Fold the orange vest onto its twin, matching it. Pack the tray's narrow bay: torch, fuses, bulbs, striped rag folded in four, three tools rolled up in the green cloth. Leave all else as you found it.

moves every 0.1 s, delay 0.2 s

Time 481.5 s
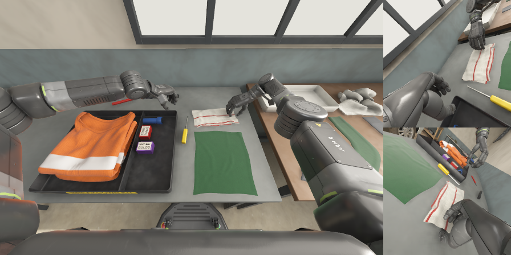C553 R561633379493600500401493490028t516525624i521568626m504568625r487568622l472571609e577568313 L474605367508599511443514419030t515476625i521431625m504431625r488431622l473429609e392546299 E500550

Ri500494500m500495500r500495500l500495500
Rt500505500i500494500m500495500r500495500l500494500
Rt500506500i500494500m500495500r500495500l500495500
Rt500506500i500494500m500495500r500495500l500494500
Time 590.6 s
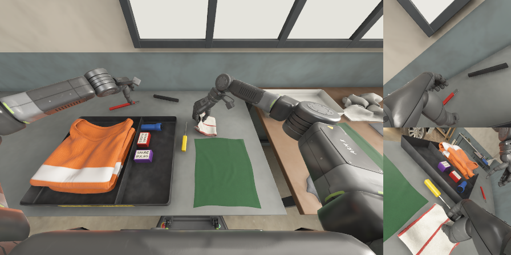C553 R515629356504600501403504478001t516541622i521558625m504556625r488552622l473553609e585571306 L427604376497598521516521404071t515496624i521410625m504410625r487410622l472408608e381554281 E500550

R500484498
R499480496500501500500
R499475494e506486501
R498472492500501500500e507485500
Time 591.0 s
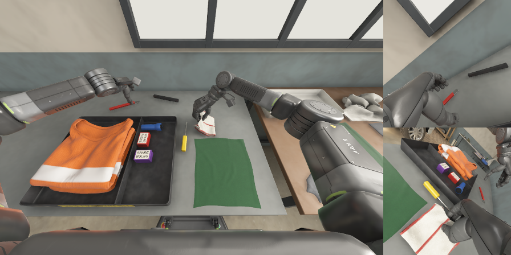C553 R514625356504600501402504478001t516541622i521558625m504556625r488552622l473553609e585569306 L427604376497598521516521404071t515496624i521410625m504410625r487410622l472408608e381554281 E500550

R498470489500502500500e509485499
R497470486500503501500e511486498
R497473483500503501500
R497476480500503501500
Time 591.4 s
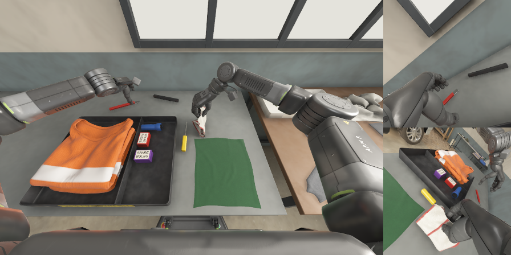C553 R513614353504600501402504480001t516541622i521558625m504556625r488552622l473553609e589564306 L427604376497598521516521404071t515496624i521410625m504410625r487410622l472408608e381554281 E500550

R496479477500504501500
R496482474500504501500
R495487471499504501500
R495491470499504501500
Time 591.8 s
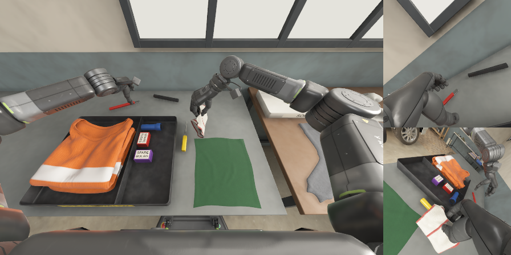C553 R511604344502600501401503486001t516541622i521558625m504556625r488552622l473553609e596558304 L427604376497598521516521404071t515496624i521410625m504410625r487410622l472408608e381554281 E500550

R495494469500504501500
R495495469500503501500e512495493
R494496468500502501500e510494494
R494497469500503501500
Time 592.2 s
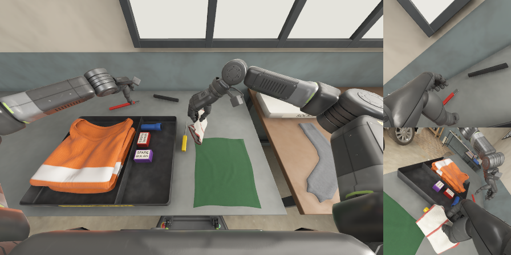C553 R509601333501600501400502491001t516541622i521558625m504556625r488552622l473553609e599558302 L427604376497598521516521404071t515496624i521410625m504410625r487410622l472408608e381554281 E500550

R493498468
R493498469499502501500
R493498469499502500500
R493499469500503500500
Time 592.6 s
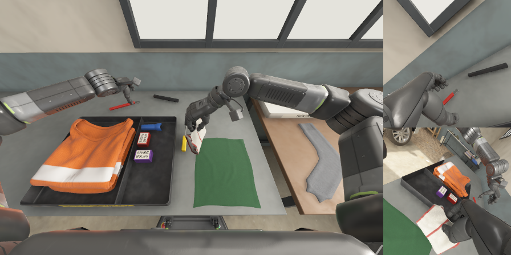C553 R506601321500600501400500494001t516541622i521558625m504556625r488552622l473553609e603556300 L427604376497598521516521404071t515496624i521410625m504410625r487410622l472408608e381554282 E500550

R493499468500503500500
R493499468e499495501
R492500468500502500500e496494503
R491500469500502500500
